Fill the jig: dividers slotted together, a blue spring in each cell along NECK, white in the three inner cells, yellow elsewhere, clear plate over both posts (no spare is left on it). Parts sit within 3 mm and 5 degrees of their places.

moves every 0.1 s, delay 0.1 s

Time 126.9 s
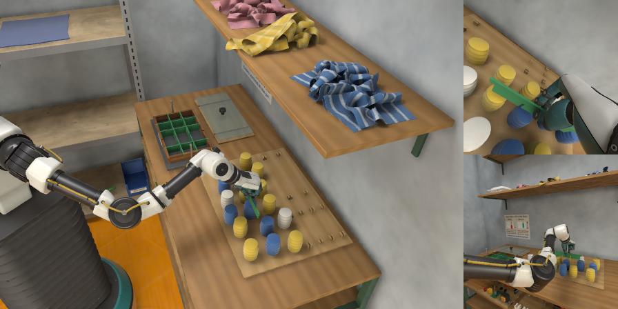C541 R519747481509600503595491529000t515538624i523550626m505551623r490540560l480539554e421724439

R495492504
R491487510
R486486520500498500500
R480488528500495500500
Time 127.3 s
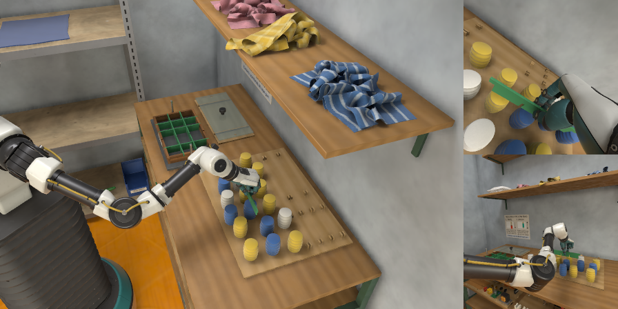C541 R517745483509600503595490529000t515538624i523550626m505551623r490540560l480539554e421724439

R474492538500491500500
R471495543500487500500
R471497543500483500500
R473497540500481500500
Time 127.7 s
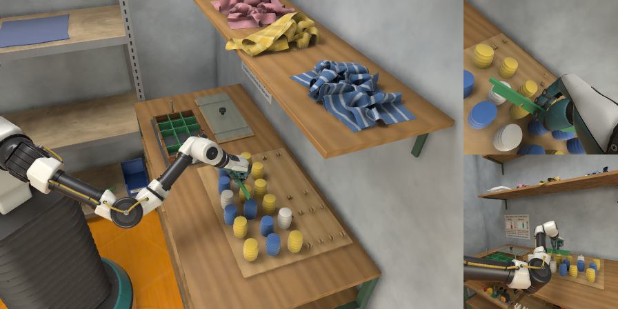C541 R508742497509600504591490540000t515538624i523550626m505551623r490540560l480539554e420727443

R474498538500480500500
R475497538500480500500
R475497538500480500500
R474498538501481501500
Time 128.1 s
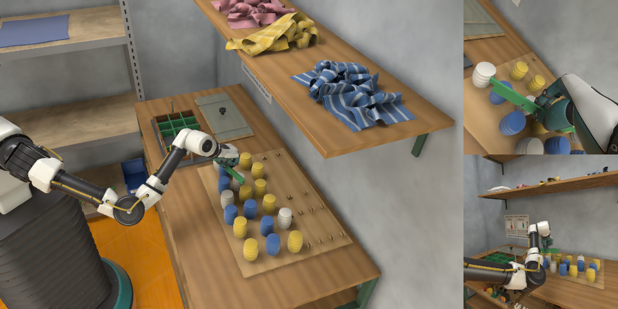C541 R498742512508600505577490563000t515538624i523550626m505551623r490540560l480539554e419731449

R474498538501480501500
R474498538500480500500
R475497538500480500500
R474498539500480500500
